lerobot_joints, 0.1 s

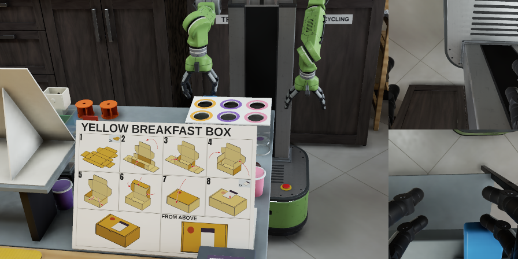R joints -1 -33 43 89 138 123 48, 357 -193 805, 0 0 -100, -1 100 0, 64, tips 19 -40 147, 18 40 147, -18 40 147, -18 -40 147. L joints -8 -45 11 91 157 86 -108, 76 189 630, -25 0 -97, 0 -100 0, 126, tips 18 74 147, 18 -74 147, -18 -74 147, -18 74 147. Torso joints 760. Base. Camera 1994 108 1604, -85 -17 -50, -17 98 -5
{"right_j1.pos": -0.8, "right_j2.pos": -33.3, "right_j3.pos": 42.7, "right_j4.pos": 89.2, "right_j5.pos": 137.6, "right_j6.pos": 122.7, "right_j7.pos": 47.7, "right_grip.pos": 51, "right_thumb_x.pos": 18.5, "right_thumb_y.pos": -40.1, "right_thumb_z.pos": 146.6, "right_index_x.pos": 18.4, "right_index_y.pos": 40.3, "right_index_z.pos": 146.8, "right_middle_x.pos": -18.4, "right_middle_y.pos": 40.5, "right_middle_z.pos": 147.0, "right_ring_x.pos": -18.4, "right_ring_y.pos": -39.8, "right_ring_z.pos": 147.0, "left_j1.pos": -7.9, "left_j2.pos": -44.6, "left_j3.pos": 11.4, "left_j4.pos": 91.1, "left_j5.pos": 157.1, "left_j6.pos": 86.0, "left_j7.pos": -107.7, "left_grip.pos": 100, "left_thumb_x.pos": 18.4, "left_thumb_y.pos": 74.0, "left_thumb_z.pos": 146.6, "left_index_x.pos": 18.4, "left_index_y.pos": -74.1, "left_index_z.pos": 146.5, "left_middle_x.pos": -18.4, "left_middle_y.pos": -74.1, "left_middle_z.pos": 146.5, "left_ring_x.pos": -18.4, "left_ring_y.pos": 74.1, "left_ring_z.pos": 146.5, "t1.pos": 760.0, "forward.pos": 0.0, "left.pos": 0.0, "turn_left.pos": 0.0}

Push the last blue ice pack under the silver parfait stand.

{"right_j1.pos": -0.9, "right_j2.pos": -26.6, "right_j3.pos": 42.2, "right_j4.pos": 83.5, "right_j5.pos": 137.1, "right_j6.pos": 123.3, "right_j7.pos": 47.4, "right_grip.pos": 51, "right_thumb_x.pos": 18.5, "right_thumb_y.pos": -40.5, "right_thumb_z.pos": 146.6, "right_index_x.pos": 18.4, "right_index_y.pos": 40.4, "right_index_z.pos": 147.1, "right_middle_x.pos": -18.4, "right_middle_y.pos": 40.6, "right_middle_z.pos": 147.0, "right_ring_x.pos": -18.4, "right_ring_y.pos": -40.2, "right_ring_z.pos": 147.0, "left_j1.pos": -7.9, "left_j2.pos": -44.6, "left_j3.pos": 11.4, "left_j4.pos": 91.1, "left_j5.pos": 157.1, "left_j6.pos": 86.0, "left_j7.pos": -107.8, "left_grip.pos": 100, "left_thumb_x.pos": 18.4, "left_thumb_y.pos": 74.0, "left_thumb_z.pos": 146.6, "left_index_x.pos": 18.4, "left_index_y.pos": -74.1, "left_index_z.pos": 146.5, "left_middle_x.pos": -18.4, "left_middle_y.pos": -74.1, "left_middle_z.pos": 146.5, "left_ring_x.pos": -18.4, "left_ring_y.pos": 74.1, "left_ring_z.pos": 146.5, "t1.pos": 760.0, "forward.pos": 0.0, "left.pos": 0.0, "turn_left.pos": 0.0}
